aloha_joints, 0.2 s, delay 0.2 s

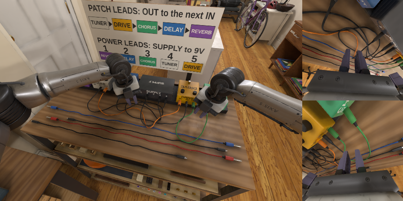R joints 97 27 -96 82 -80 77 -98, 610 -98 91, 6 19 -98, -47 -86 -19, 16. L joints 98 38 -96 85 -79 81 -104, 606 194 92, 4 -17 -98, 49 -85 17, 16. Torso joints 227. Base. Camera 237 19 517, 66 16 -73, 23 -97 0
[1.705, 0.656, -1.679, 1.478, -1.372, 1.405, -1.816, 0.17, 1.700, 0.472, -1.677, 1.429, -1.388, 1.352, -1.707, 0.17, 0.227, 0.000, 0.000, 0.000]

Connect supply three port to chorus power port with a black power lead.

[1.760, 0.909, -1.737, 1.628, -1.409, 1.492, -1.435, 0.17, 1.771, 0.583, -1.756, 1.631, -1.400, 1.374, -1.181, 0.17, 0.228, 0.000, 0.000, 0.000]
